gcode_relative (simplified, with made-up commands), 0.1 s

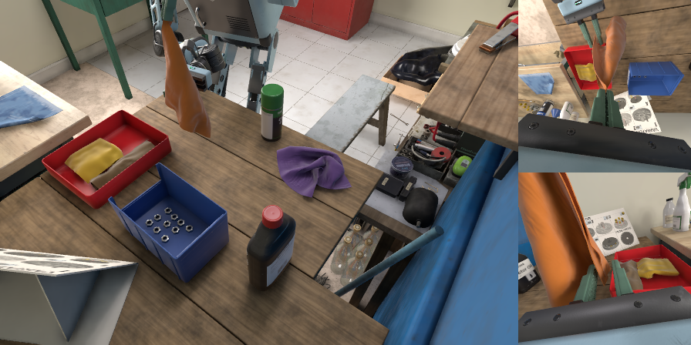R 611 105 162, 100 -10 0, -10 -100 -1, 25. L 624 154 402, 31 -21 -93, 58 82 0, 2. Base. Camera 1273 636 750, -61 -25 -75, -37 93 -1

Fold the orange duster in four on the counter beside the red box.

T2 G91 G1 X0.0 Y0.0 Z0.0 A0.0 B0.0 C0.0 S0.8
